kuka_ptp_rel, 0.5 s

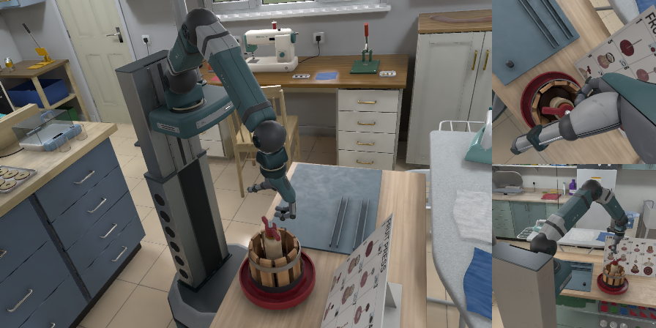R joints 23 48 84 47 -50, 543 -225 1058, -53 -27 -80, 71 36 -60, 70, tips 57 -14 116, 23 70 100, 5 73 106. Torso joints 821. Base. Camera 1038 -835 1699, -57 64 -53, 79 59 -14

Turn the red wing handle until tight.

PTP_REL {A1 -0.53, A2 0.39, A3 0.77, A4 -1.15, A5 -12.08}
GRIP(69.6)
SET_thumb({thumb_x -29.9, thumb_y 1.4, thumb_z 4.4})
